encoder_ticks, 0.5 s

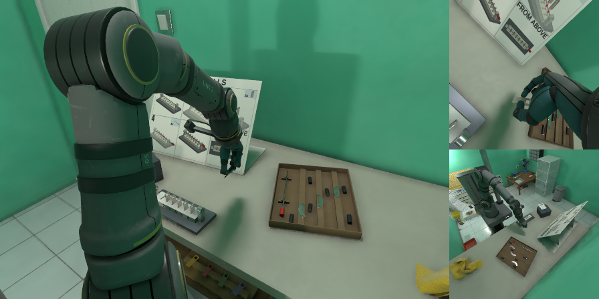R joints -51 12 -34 114 3 36 14, 443 139 101, -28 -1 -96, 96 6 -28, 4, tips 15 26 91, 16 49 92, 5 38 52. Torso joints 504. Base. Camera -45 -219 507, 70 53 -48, 58 -81 -5
1468,2181,1665,3348,2078,2453,2203,4,15,26,91,16,49,92,5,38,52,504,0,0,2048

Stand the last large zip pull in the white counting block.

1076,2269,1577,3319,1687,2588,2718,0,16,33,88,16,44,89,5,38,52,505,0,0,2048
